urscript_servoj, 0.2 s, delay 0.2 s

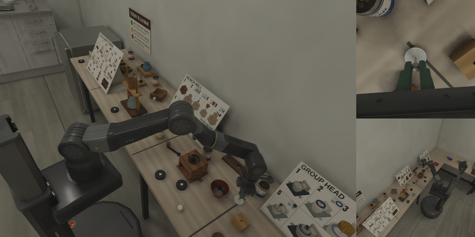R joints 41 76 35 0 69 5, 562 -530 58, 0 0 -100, -73 -68 0, 12. Torso joints 530. Base. Camera -97 -709 982, 55 54 -64, 74 -67 7
servoj([0.7238, 1.3340, 0.6036, 0.0012, 1.2017, 0.0944])
rq_move(226)
set_torso([0.530])
set_base([0.000, 0.000, 0.0000])

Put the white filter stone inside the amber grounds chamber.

servoj([0.7214, 1.3044, 0.6146, -0.0020, 1.2181, 0.0932])
rq_move(254)
